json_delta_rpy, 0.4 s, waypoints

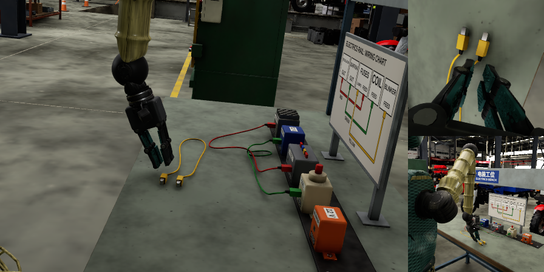R 588 -175 46, 35 -20 -92, -80 45 -40, 18. Camera 283 -1232 477, 34 88 -32, 94 -33 9

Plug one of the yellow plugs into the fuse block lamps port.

{"arm": {"position": {"x": 6.6, "y": -6.3, "z": -24.9}, "rotation": {"roll": -0.3, "pitch": 0.3, "yaw": 2.8}}}
